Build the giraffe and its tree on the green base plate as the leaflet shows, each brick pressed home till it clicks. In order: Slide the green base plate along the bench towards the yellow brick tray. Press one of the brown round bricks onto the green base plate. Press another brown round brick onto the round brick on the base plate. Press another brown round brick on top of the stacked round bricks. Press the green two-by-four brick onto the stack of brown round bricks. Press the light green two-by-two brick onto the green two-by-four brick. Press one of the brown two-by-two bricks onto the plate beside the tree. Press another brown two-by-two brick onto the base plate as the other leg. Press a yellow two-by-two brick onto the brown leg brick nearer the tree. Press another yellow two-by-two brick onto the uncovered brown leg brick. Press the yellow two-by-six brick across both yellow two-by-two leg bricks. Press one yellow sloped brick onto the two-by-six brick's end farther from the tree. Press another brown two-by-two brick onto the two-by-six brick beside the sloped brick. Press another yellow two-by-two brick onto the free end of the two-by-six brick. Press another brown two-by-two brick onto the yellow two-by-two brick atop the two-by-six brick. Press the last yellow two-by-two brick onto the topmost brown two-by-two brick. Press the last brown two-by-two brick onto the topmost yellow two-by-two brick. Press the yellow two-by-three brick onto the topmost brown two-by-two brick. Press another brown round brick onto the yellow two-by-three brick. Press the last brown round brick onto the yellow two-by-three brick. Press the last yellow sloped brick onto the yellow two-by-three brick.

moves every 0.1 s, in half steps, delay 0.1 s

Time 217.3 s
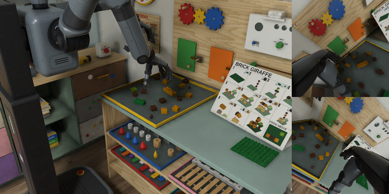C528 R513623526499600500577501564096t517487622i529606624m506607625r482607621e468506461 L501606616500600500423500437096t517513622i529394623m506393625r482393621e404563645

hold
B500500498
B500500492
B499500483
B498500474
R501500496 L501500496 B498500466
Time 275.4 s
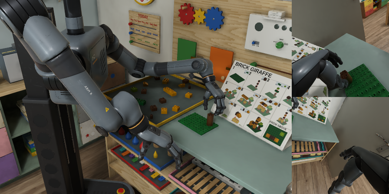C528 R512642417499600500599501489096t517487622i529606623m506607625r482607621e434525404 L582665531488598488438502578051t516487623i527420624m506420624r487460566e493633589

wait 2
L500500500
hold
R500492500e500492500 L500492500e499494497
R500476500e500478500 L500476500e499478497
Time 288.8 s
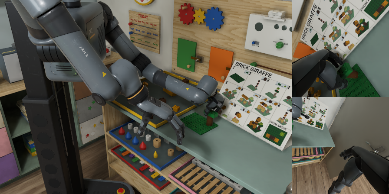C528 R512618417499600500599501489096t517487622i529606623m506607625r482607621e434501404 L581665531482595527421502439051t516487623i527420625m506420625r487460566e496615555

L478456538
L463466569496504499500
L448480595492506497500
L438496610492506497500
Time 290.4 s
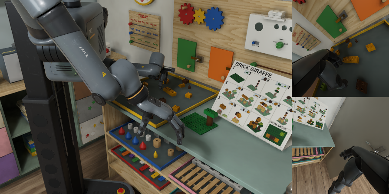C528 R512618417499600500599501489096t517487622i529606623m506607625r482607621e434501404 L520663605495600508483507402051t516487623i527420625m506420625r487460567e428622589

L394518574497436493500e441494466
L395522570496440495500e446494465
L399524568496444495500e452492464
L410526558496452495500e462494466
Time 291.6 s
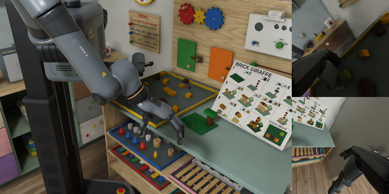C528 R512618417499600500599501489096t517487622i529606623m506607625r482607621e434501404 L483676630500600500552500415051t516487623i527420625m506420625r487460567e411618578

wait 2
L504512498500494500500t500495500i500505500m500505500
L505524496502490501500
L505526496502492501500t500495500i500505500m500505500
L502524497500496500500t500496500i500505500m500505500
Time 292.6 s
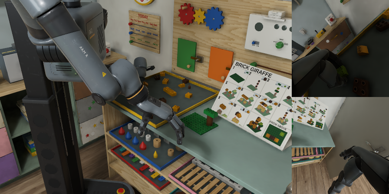C528 R512618417499600500599501489096t517487622i529606623m506607625r482607621e434501404 L483683629500600501557500418032t517479623i526430625m506431625r487460567e414621577

Lt500496500i500505500m500505500
Lt500501500i500501500m500501500
Lt501485497i499507498m500506497r500500499
Lt503469490i499514495m500513494r500500497
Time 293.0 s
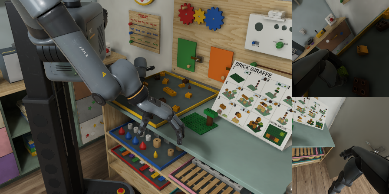C528 R512618417499600500599501489096t517487622i529606623m506607625r482607621e434501404 L483683629500600501557500418029t516478624i525433625m506433625r487460566e414621577

Lt505458482i498520492m500519491
Lt505460483r500500497
Lt506460483i498521493m500520491r500500497
hold
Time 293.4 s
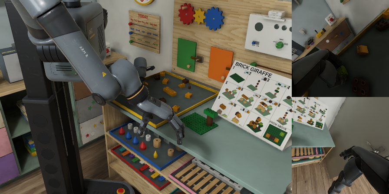C528 R512618417499600500599501489096t517487622i529606623m506607625r482607621e434501404 L483683629500600501557500418025t516475623i525434624m506434624r487460563e414621577

Lr500500497
hold
L500498500r500500497
L500484500
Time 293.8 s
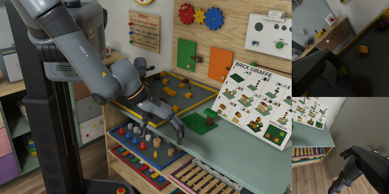C528 R512618417499600500599501489096t517487622i529606623m506607625r482607621e434501404 L483683629500600501557500418025t516475623i525434625m506434624r487460560e414621577

L501466498
L515450491500508500500r500499498e495494511
L534442481499520502500
L563446462499538502500
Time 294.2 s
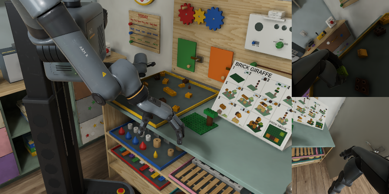C528 R512618417499600500599501489096t517487622i529606623m506607625r482607621e434501404 L487673627500600501551501414025t516475623i525434625m506434624r487459557e414620579

L590456446500552500500r500498499
L606464436500562500500e533500541
L611472432500566500500e542500546
L611478432498564499500e551502543
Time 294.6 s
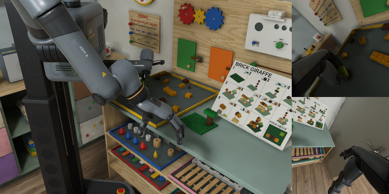C528 R512618417499600500599501489096t517487622i529606623m506607625r482607621e434501404 L508665614499600501510501401025t516475623i525434625m506434624r486457556e420620587

L611478429498562499500e558504535
L610478426498562499500e565504533
L608478425498562499500e570504529
L606478421498558499500e574502522
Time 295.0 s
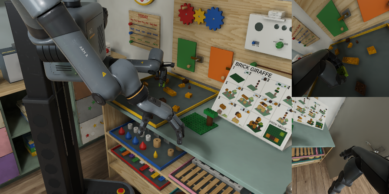C528 R512618417499600500599501489096t517487622i529606623m506607625r482607621e434501404 L531660599499600501465500406025t516475623i525434625m506434624r486457556e434621594

L604478417499556497500
L602478413499552497500
L598480411498546499500
L591482404498540499500
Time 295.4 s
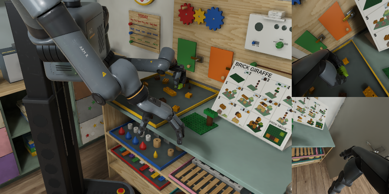C528 R512618417499600500599501489096t517487622i529606623m506607625r482607621e434501404 L553656581500600501432501426025t516475623i525434625m506434624r486457556e453621595

L585486398498532499500e588502474
L578490391498522499500e591502459
L570492385498512499500e586502444
L561496384e580498433
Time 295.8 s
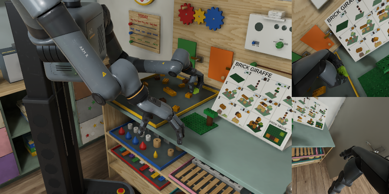C528 R512618417499600500599501489096t517487622i529606623m506607625r482607621e434501404 L570653558500600501421501439025t516475623i525434625m506434624r486457556e472622586

L554500387
L545504401498498499500
L536508419
L524520444
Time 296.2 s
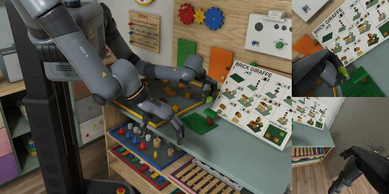C528 R512618417499600500599501489096t517487622i529606623m506607625r482607621e434501404 L580654536500600501421500439025t516475623i525434625m506434624r486457556e485620571

L513528468
L506528487498500499500
L502522497
Lt507460483i498522492m500520492
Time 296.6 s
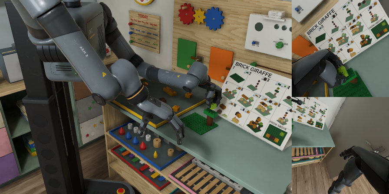C528 R512618417499600500599501489096t517487622i529606623m506607625r482607621e434501404 L582660532501600500421500439025t516475623i525434625m506434624r486457556e487620567

L500504500
hold
hold
hold
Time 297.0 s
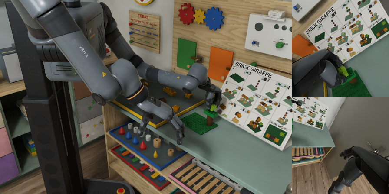C528 R512618417499600500599501489096t517487622i529606623m506607625r482607621e434501404 L582660532501600500421500439025t517475623i525434625m506434625r486457556e487620567

L497502501
L496504499
L497506501
L500508500
L500512500
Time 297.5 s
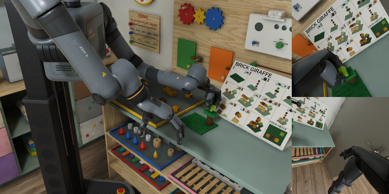C528 R512618417499600500599501489096t517487622i529606623m506607625r482607621e434501404 L582662532501600500421500439025t517475623i525434625m506434625r486457556e486620567

L498512499
L498514499
L500516500
L499522502
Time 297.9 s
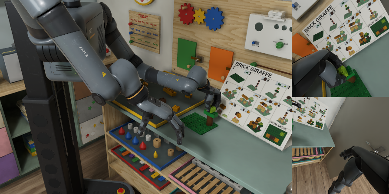C528 R512618417499600500599501489096t517487622i529606623m506607625r482607621e434501404 L582663532501600500421501439025t516475623i525434625m506434625r486457556e486620567

L497528501
L497530501
L496534502t505460483i498521493m500520491
L496536502
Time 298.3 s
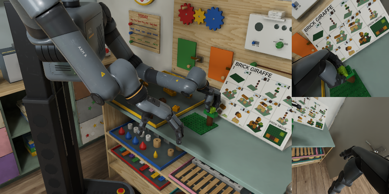C528 R511618417500600500599500489096t517487622i529606623m506607625r482607621e434501404 L582664532503600500421502439025t516475623i525434625m506434624r486457556e486621567

L496534502
L496528502
L499520502
L499514502
L499508502e503498507
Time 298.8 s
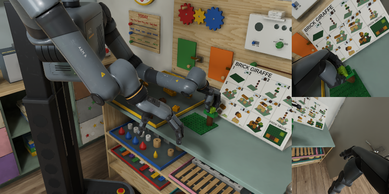C528 R512618417500600500599501489096t517487622i529606623m506607625r482607621e434501404 L582664532502600500421501439025t516475623i525434625m506434624r486457556e486621567

L499506502
hold
hold
L499504502t504469489i499516495m500515494
L499502502t501489498i500506499m500505499
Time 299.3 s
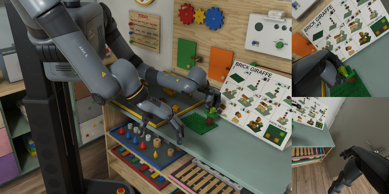C528 R512618417499600500599501489096t517487622i529606623m506607625r482607621e434501404 L582664532501600500421501439025t516476623i525434625m506434624r486457556e486620568

L499500502t500501500i500499500m500499500
Lt500501500i500499500
Lt500501500i500498500m500498500
Lt500501500i500498500m500498500
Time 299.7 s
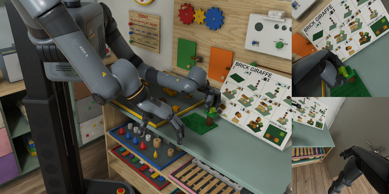C528 R512618417499600500599501489096t517487622i529606623m506607625r482607621e434501404 L581664532501600500421501439030t516479624i525432625m506432625r486457556e486620568

Lt500504500i501494500m500494500r500501502
Lt501509500i501490500m500489500r500501505
Lt501509500i501490500m500490500r500501505
Lt501505500r500501505
Lr500501505
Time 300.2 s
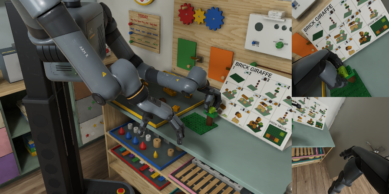C528 R512618417499600500599501489096t517487622i529606623m506607625r482607621e434501404 L581664532501600500421500439048t516486624i526422625m506421625r487458561e486620568

Lr500501505
Lr500501504
hold
hold
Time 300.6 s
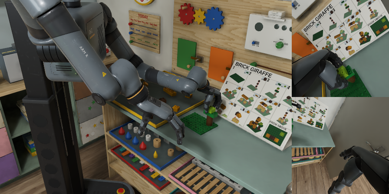C528 R512618417499600500599501489096t517487622i529606623m506607625r482607621e434501404 L581664532501600500421500439050t517487624i527420625m506420625r487460566e486620568

L500484500
L498468503
L484462521500506500500
L466470545500514500500
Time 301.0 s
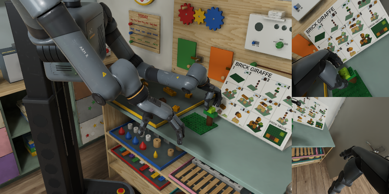C528 R512618417499600500599501489096t517487622i529606623m506607625r482607621e434501404 L580659533501600500420500440050t517487624i527420625m506420625r487460567e485621570

L447486575500520500500
L430500597500522500500
L415514605502514501500e399500594
L409520600502504501500e393492583
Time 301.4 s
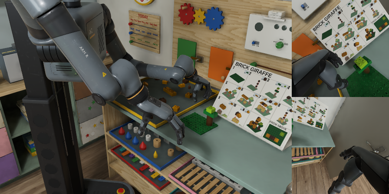C528 R512618417499600500599501489096t517487622i529606623m506607625r482607621e434501404 L566658552501600500413501451050t517487624i527420625m506420625r487460567e468622588

L405526595502498501500e389486568
L404530593502496501500e385476559
L404532593
L407532592500502500500
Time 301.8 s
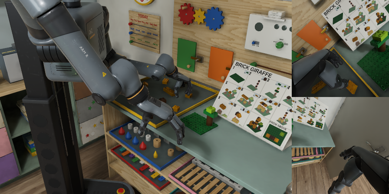C528 R512618417499600500599501489096t517487622i529606623m506607625r482607621e434501404 L545664572501600500413501450050t517487624i527420625m506420625r487460567e443617602

L415534583500506500500
L425534571502506501500
L442536556501506503500
L459536540e462470514
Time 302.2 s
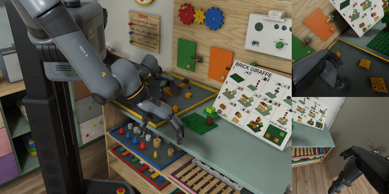C528 R512618417499600500599501489096t517487622i529606623m506607625r482607621e434501404 L529671588500600500411500454050t517487624i527420625m506420625r487460567e424607608

L478530524502502501500
L491522511
L498512503
hold
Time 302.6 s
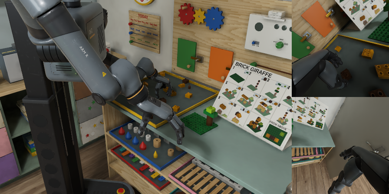C528 R512618417499600500599501489096t517487622i529606623m506607625r482607621e434501404 L526676591500600501411500455050t517487624i527420625m506420625r487460567e421605608

L501500498
hold
hold
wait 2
L499510502t500495500i500505500m500505500
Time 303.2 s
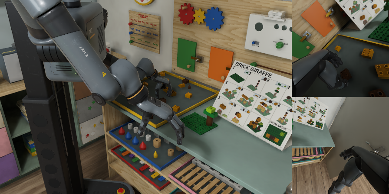C528 R512618417499600500599501489096t517487622i529606623m506607625r482607621e434501404 L526676591500600501411500455050t517487624i527420625m506420625r487460567e421605608

L498522503498498499500
L499526502t500495500i499506500m500505500
L499524502t500496500i499506500m500505500
L500518500t500496500i499506500m500505500
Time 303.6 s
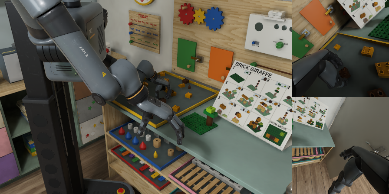C528 R512618417499600500599501489096t517487622i529606623m506607625r482607621e434501404 L526680592500600500411500454040t517482624i526426625m506425625r487460567e421607607

L500512500t500496500i499506500m500505500
Lt500496500i499506500m500505500
Lt500496500i499506500m500505500
Lt500499500i500502500m500505500
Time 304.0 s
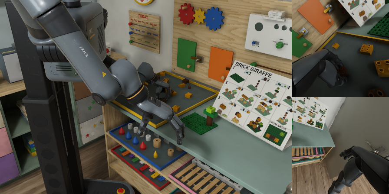C528 R512618417499600500599501489096t517487622i529606623m506607625r482607621e434501404 L526682592500600500411500454030t517478624i525433625m506431625r487460567e422608606

Li500503500m500501500
Lt501483496i499509497m500507497r500500499
Lt503467489i499517494m500513494r500500497
Lt505457482i498522491m500519491
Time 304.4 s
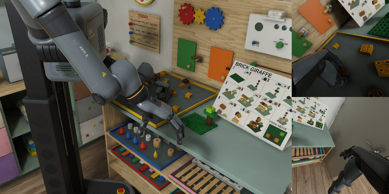C528 R512618417499600500599501489096t517487622i529606623m506607625r482607621e434501404 L526682592500600500411500454027t516478624i525435625m506434624r487460566e421608606

Lr500500497
Li498523491m500520491r500500497
Lr500500497
Lt507459482r500500497
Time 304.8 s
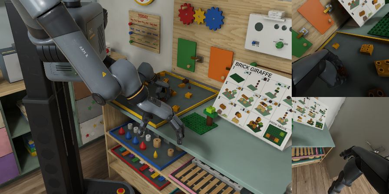C528 R512618417499600500599501489096t517487622i529606623m506607625r482607621e434501404 L526682592500600500411500454025t515476623i525435625m506434624r487460562e421608606

hold
L500498500r500500497
L500484500
L501468498
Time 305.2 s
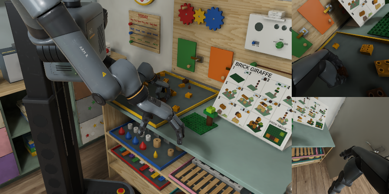C528 R512618417499600500599501489096t517487622i529606623m506607625r482607621e434501404 L526682592500600500411500454025t516476623i525435625m506434624r487460559e421607606

L505452492500506500500r500499498
L513444480500514500500e512476529
L530452457500530500500
L547466431499544502500r500498499
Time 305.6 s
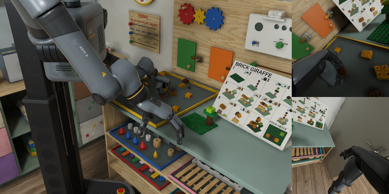C528 R512618417499600500599501489096t517487622i529606623m506607625r482607621e434501404 L528672589500600500408501461025t516476623i525435625m506434624r487459557e424603612

L558476411499556502500
L562482397498562499500
L558488389498564499500
L554490385497564501500
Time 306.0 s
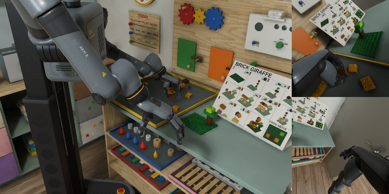C528 R512618417499600500599501489096t517487622i529606623m506607625r482607621e434501404 L540667569500600500400500502025t516476623i525435625m506434624r486457556e443603616

L553490382497562501500
L555494383497562498500
L555502390497562498500
L555512400497560498500
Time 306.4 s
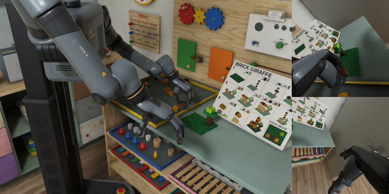C528 R512618417499600500599501489096t517487622i529606623m506607625r482607621e434501404 L551666544500600499412500547025t516476623i525435625m506434624r486457556e466603614

L551522418498552499500
L543532437498540499500
L528544461497526501500
L512548482497512501500
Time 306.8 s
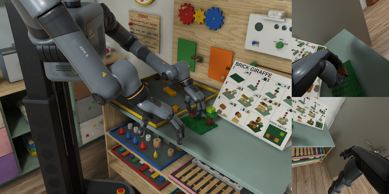C528 R512618417499600500599501489096t517487622i529606623m506607625r482607621e434501404 L562671528500600498433501574025t516476623i525435625m506434624r486457556e483602606

L503538495498504499500
L501524498
L500512500t508459482
hold
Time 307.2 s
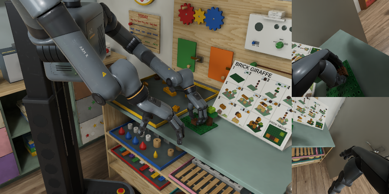C528 R512618417499600500599501489096t517487622i529606623m506607625r482607621e434501404 L563679527500600498435502576025t516476623i525435625m506434624r486457556e484604603

hold
hold
hold
L502502504
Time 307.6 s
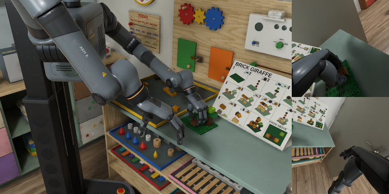C528 R512618417499600500599501489096t517487622i529606623m506607625r482607621e434501404 L562679527500600498435502576025t518476623i525435625m506435624r486457556e484604604

L505504508
L503506507
L502508501
L500510500
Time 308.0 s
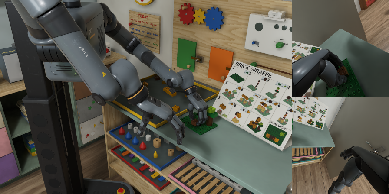C528 R512618417499600500599501489096t517487622i529606623m506607625r482607621e434501404 L563680528500600498435502576025t518476623i525435625m506435624r486457556e484604603

L500510500
L499514502
L500516500
L497520501
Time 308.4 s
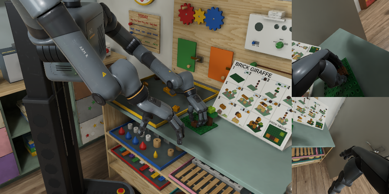C528 R512618417499600500599501489096t517487622i529606623m506607625r482607621e434501404 L563682528500600497435502576025t518476623i525435625m506435624r486457556e484605602

L496528502
L496534502
L496538502t504458482
L495538504
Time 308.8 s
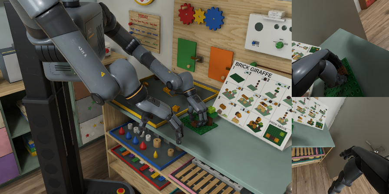C528 R511618417500600500599500489096t517487622i529606623m506607625r482607621e434501404 L563682528501600497435503576025t518477623i525436624m506436623r486457556e484605602

hold
L495528504
L495522504
L497516505
